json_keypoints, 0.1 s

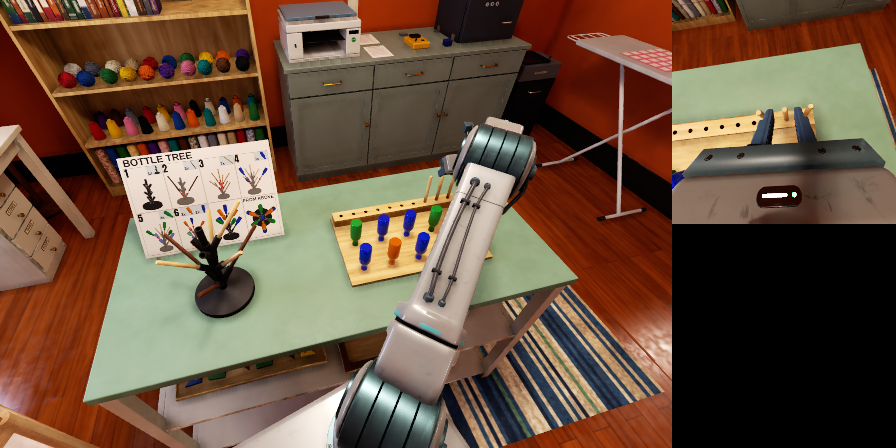R 551 -585 170, 61 -19 -77, -30 -95 0, 28. Base. Head -28 46. Camera -22 112 788, 62 -33 -71, -47 -88 -1
{"arm": {"points": [478.2, -561.8, 262.9, 558.1, -561.5, 170.2, 543.7, -607.6, 170.3]}, "base": [0.0, 0.0, 0.000], "head": [-0.493, 0.802]}

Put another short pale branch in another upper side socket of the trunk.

{"arm": {"points": [483.5, -563.4, 253.3, 563.6, -562.4, 160.7, 549.6, -608.6, 160.7]}, "base": [0.1, 0.0, 0.000]}
